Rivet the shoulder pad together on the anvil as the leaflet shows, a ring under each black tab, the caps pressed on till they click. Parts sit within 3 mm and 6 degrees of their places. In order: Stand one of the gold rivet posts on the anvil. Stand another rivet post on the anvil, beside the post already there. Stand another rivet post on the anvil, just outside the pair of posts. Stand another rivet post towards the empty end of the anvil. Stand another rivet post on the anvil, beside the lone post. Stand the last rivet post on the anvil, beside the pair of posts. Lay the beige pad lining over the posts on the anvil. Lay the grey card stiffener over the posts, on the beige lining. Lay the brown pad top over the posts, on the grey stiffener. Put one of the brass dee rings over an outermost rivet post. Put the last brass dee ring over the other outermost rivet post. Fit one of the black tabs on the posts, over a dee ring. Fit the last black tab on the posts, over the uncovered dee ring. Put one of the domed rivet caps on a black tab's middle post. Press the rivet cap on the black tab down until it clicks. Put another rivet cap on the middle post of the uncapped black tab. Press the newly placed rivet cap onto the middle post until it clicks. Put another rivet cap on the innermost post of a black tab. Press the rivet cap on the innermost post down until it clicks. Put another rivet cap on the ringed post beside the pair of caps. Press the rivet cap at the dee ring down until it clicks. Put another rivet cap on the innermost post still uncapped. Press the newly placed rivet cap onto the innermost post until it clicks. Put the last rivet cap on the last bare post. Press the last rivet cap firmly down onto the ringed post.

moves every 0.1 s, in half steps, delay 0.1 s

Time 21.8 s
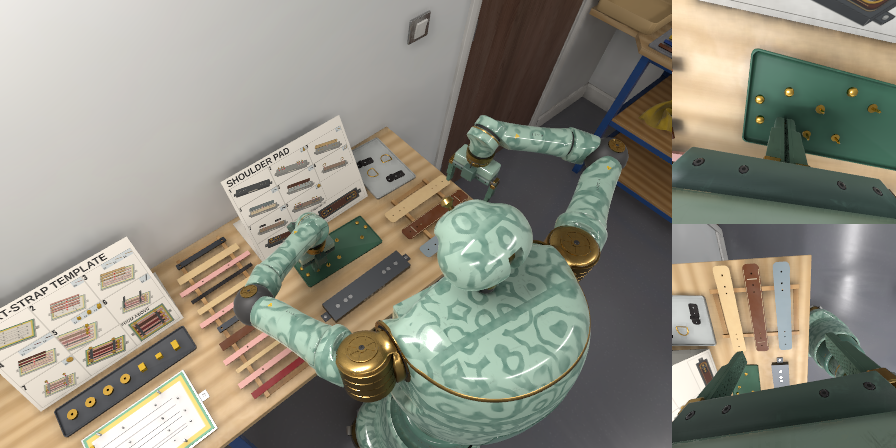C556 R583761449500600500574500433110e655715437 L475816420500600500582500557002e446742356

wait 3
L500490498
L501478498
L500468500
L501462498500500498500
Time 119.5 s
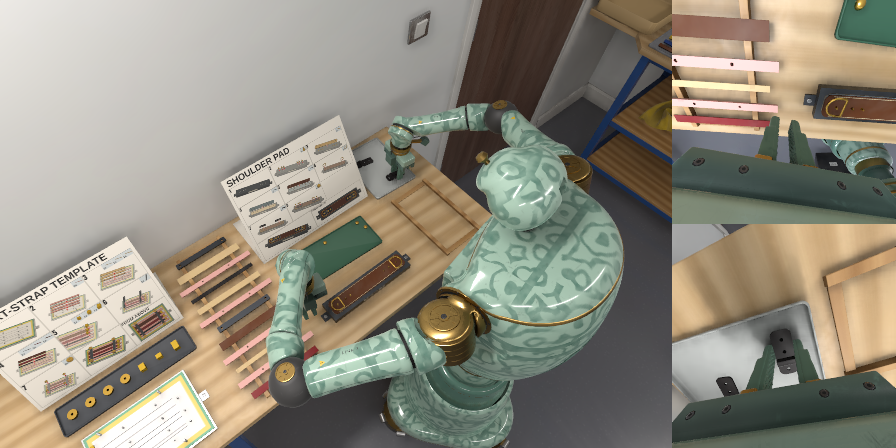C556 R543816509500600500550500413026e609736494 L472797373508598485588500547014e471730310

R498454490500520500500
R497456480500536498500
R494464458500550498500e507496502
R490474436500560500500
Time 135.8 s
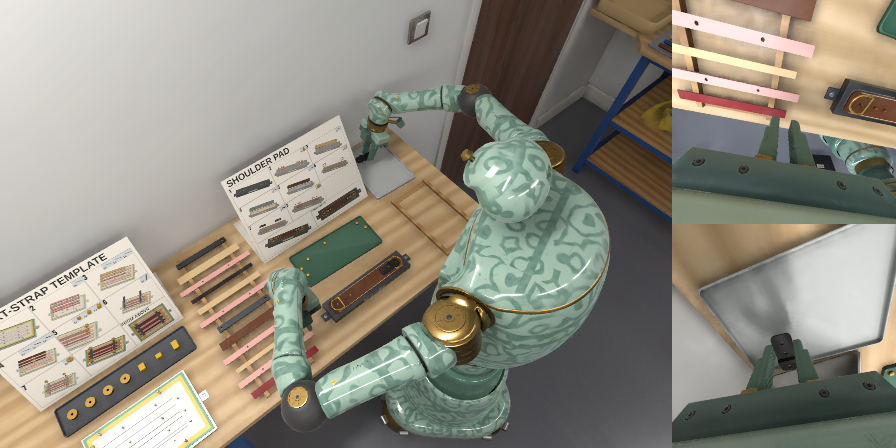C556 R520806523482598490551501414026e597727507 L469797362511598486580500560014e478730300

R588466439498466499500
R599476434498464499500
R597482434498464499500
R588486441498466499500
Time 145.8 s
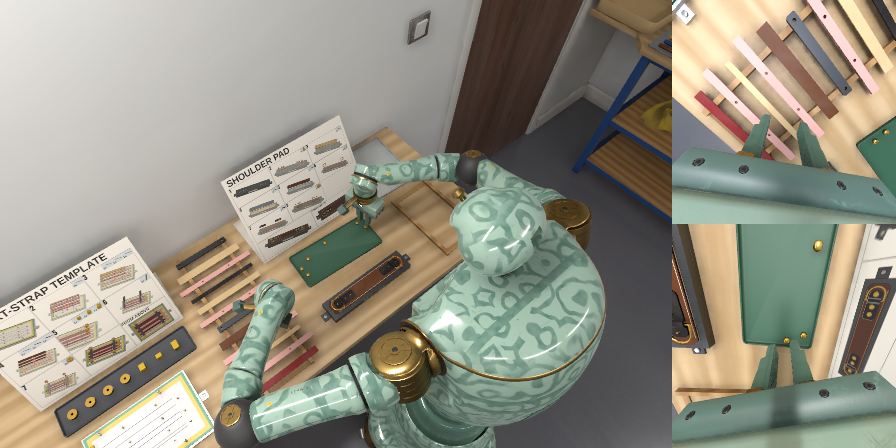C556 R513806455501600501427500569018e585744454 L447797364482598505530500595038e448727290

R503526512499538502500
R501524504499524502500
R502516500500512500500
hold
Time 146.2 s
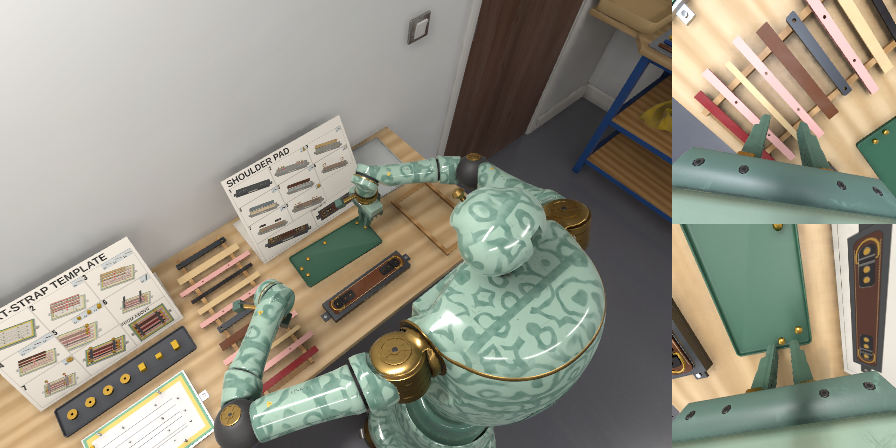C556 R513811456500600500443500582018e585746454 L447797364482598505530500595038e448727291

hold
R500500498
hold
R499508496
R498518490
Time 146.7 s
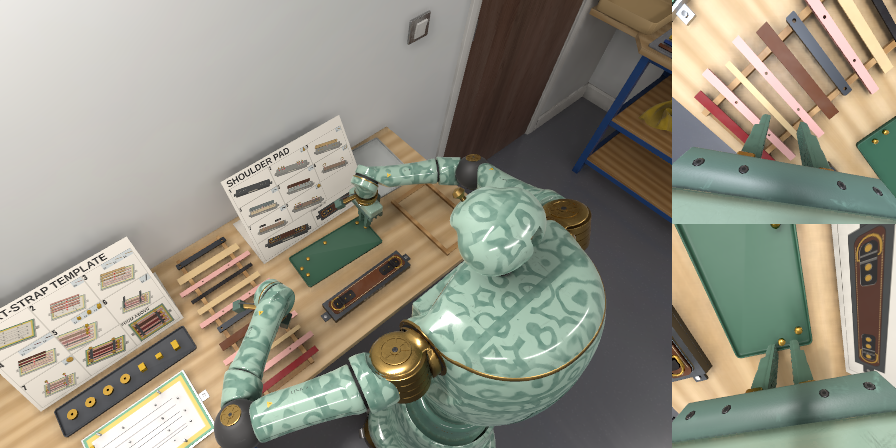C556 R513812456500600500443500582018e585747453 L447797364482598505530500595038e448727291

R499524490
R501522496
R500518500
R500516500
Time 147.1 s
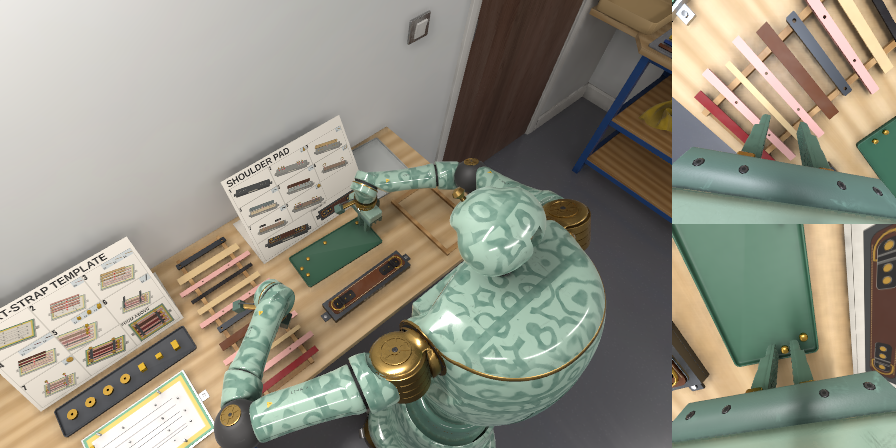C556 R513817455500600500443500582018e584749451 L447797364482598505530500595038e448727291

R502510500
hold
hold
R500498500
R500496500500500500497
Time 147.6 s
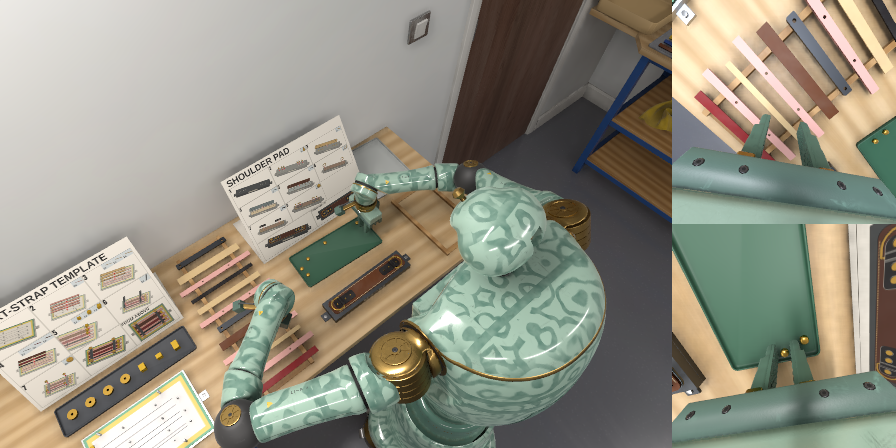C556 R513818455500600500443500582018e584750451 L447797363482598505530500595038e448727290

R500494500500500500496
hold
R501498498500500500497
hold
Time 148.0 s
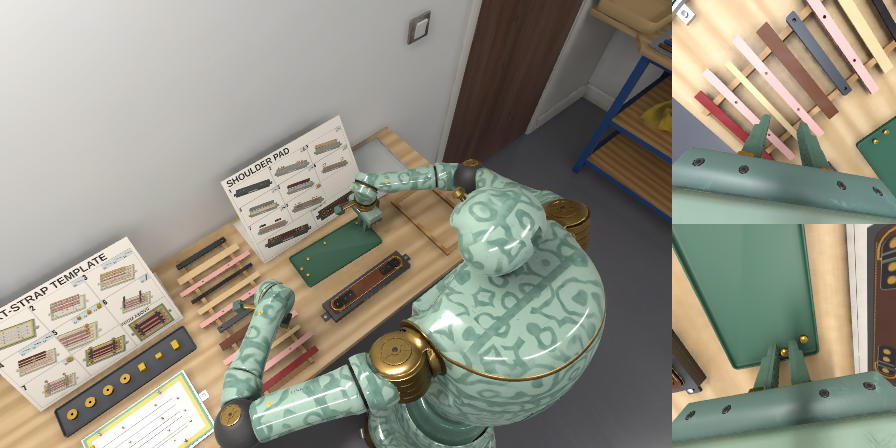C556 R512817455500600500443500582012e584750451 L447797364482598505530500595038e448727291

R502500500500500500497
hold
hold
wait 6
R500488500500500502494
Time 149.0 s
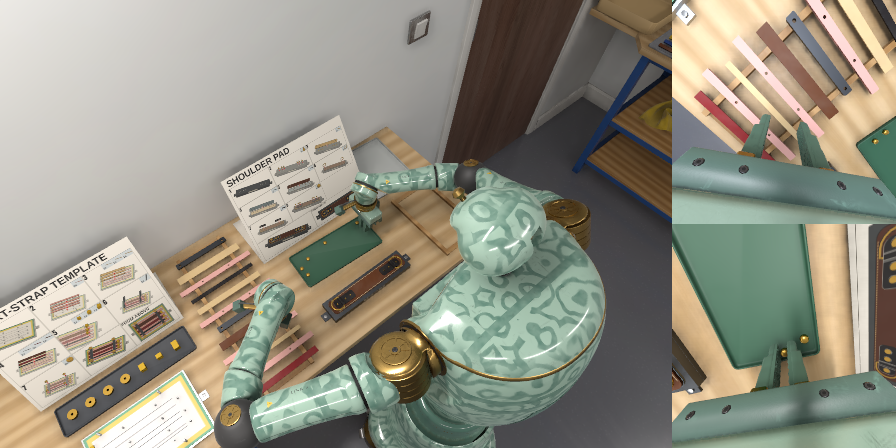C556 R513818455500600500443500582011e584750451 L447797364482598505530500595038e448727291

R502478500500500502494
R502468500500500500495
R501462496
R504452483
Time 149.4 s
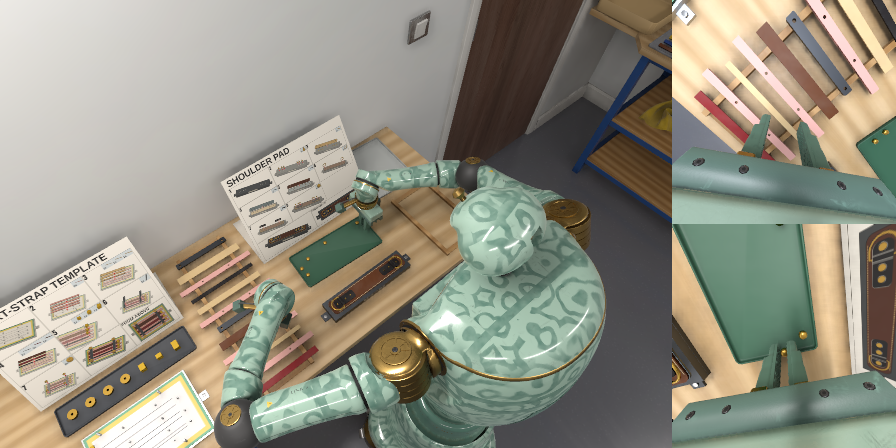C556 R513813455499600500443499582011e585747453 L447797364482598505530500595038e448727291

R513448464
R526460438500498500500
R534478413498496499500
R537492400498496499500e514498507
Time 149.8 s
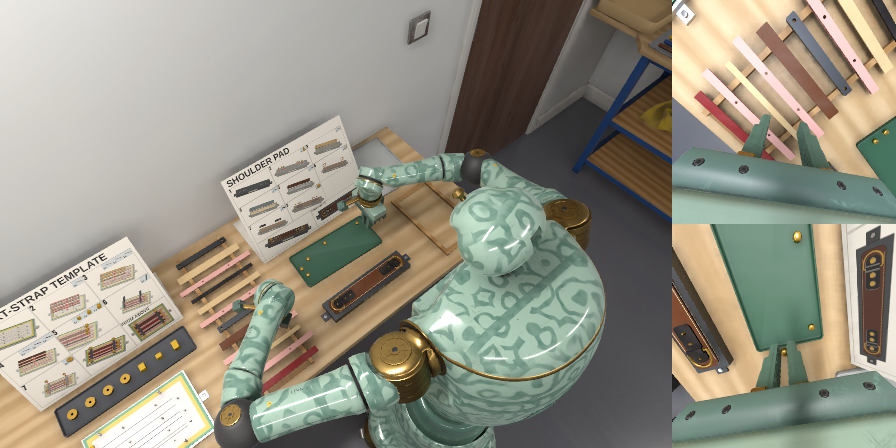C556 R515804447499600501443499582011e588744456 L447797364482598505530500595038e448727290

R538498396500496498500e507500502
R537500402500496498500e501508498
R533504411
R527510427498498499500
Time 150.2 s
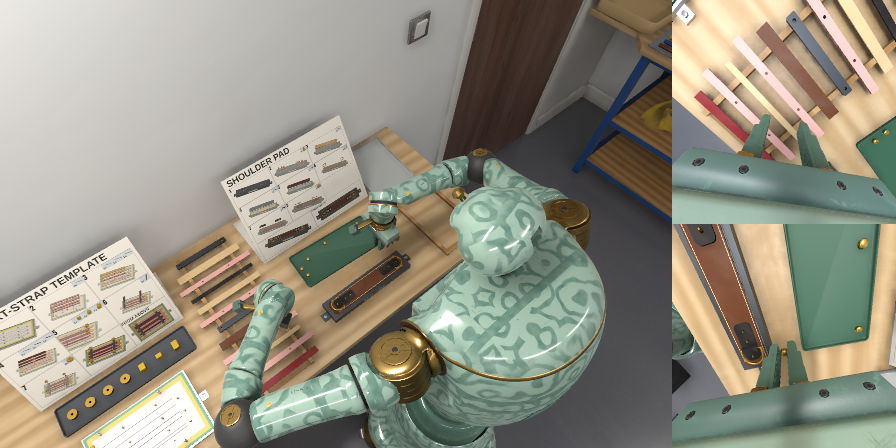C556 R524803424499600501440499580011e590746456 L447797363482598505530500595038e448727291

R523516443
R513522464500498500500
R506526484500498500500
R501518496
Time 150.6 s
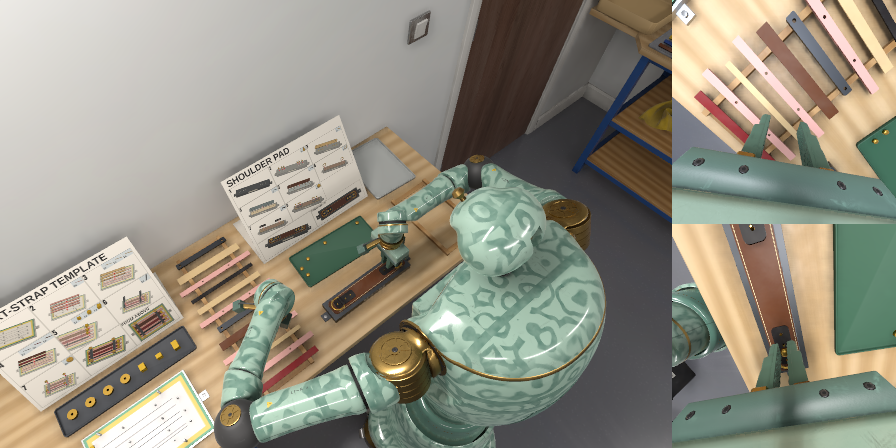C556 R528806415500600500439500579011e589749454 L447797364482598505530500595038e448727291

hold
hold
hold
R503506503
R506512507
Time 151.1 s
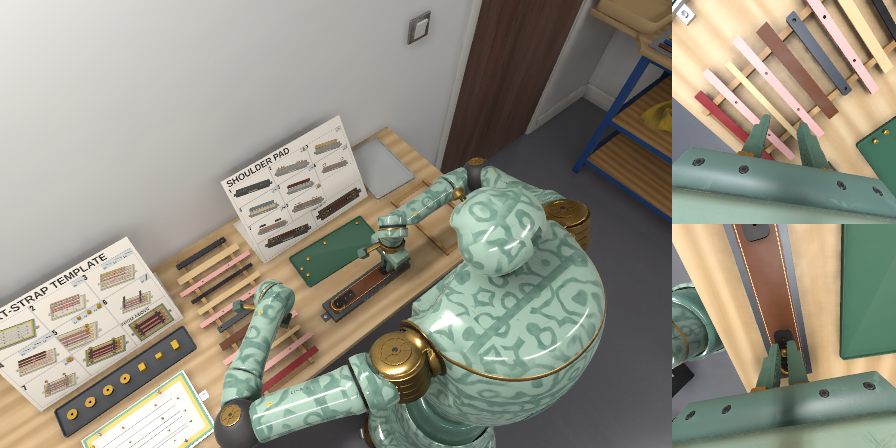C556 R528809414500600500439500579011e590750454 L447797363482598505530500595038e448727290

R505512505
R500506500
R500504498
R500504498500500500510
